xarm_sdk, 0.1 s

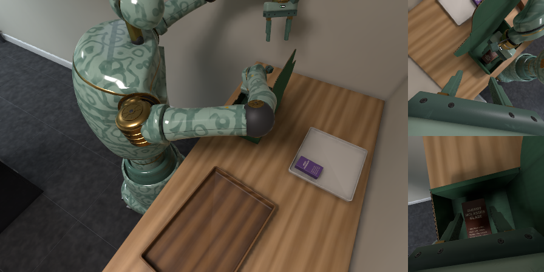R 535 24 52, 26 34 -90, 78 -62 -1, 61. L 610 123 273, -3 -37 -93, -100 7 1, 60. Base. Camera 237 -678 794, 5 59 -81, 99 -13 -4
right.set_servo_cartesian([534.9, 24.1, 51.8, -179.7, -25.5, 51.3])
right.set_gripper_position(474)
left.set_servo_cartesian([609.9, 122.7, 273.2, 179.7, -21.9, -93.7])
left.set_gripper_position(460)
base.move(0.0, 0.0, 0.0)

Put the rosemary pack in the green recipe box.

right.set_servo_cartesian([534.2, 23.8, 66.2, -179.7, -25.5, 51.3])
left.set_servo_cartesian([609.9, 122.6, 273.3, 179.7, -21.9, -93.7])
